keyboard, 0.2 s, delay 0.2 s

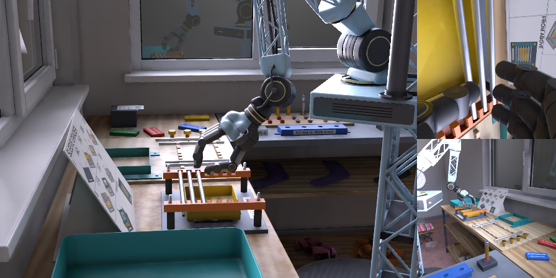R -4 493 1477, -69 73 5, -72 -69 5, 15, tips 0 -20 176, 30 19 178, 0 18 178, -30 18 178. Base. Camera 627, 0 28 96, 100 0 0

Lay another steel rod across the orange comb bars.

> a2 w47 k2 e13 l4
